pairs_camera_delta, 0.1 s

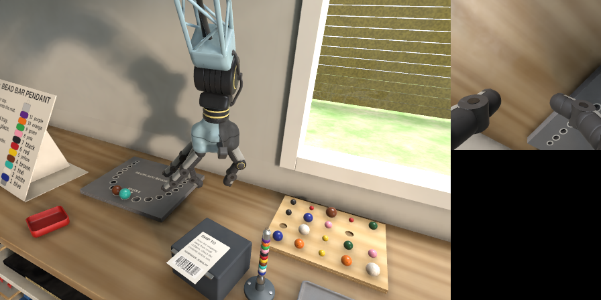R -31 77 717, -5 85 52, -99 3 -16, 52, tips 0 -39 176, 30 118 162, 0 37 178, -30 118 162. Camera 480, 3 -90 -44

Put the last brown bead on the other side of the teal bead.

position x=+55 y=+5 z=-4 rotation rx=+0.9 ry=+5.4 rz=+2.8 grip=+1 thumb thumb_x=+0 thumb_y=+0 thumb_z=+0 index index_x=+0 index_y=+5 index_z=-4 middle middle_x=+0 middle_y=-1 middle_z=+0 ring ring_x=+0 ring_y=+3 ring_z=-3
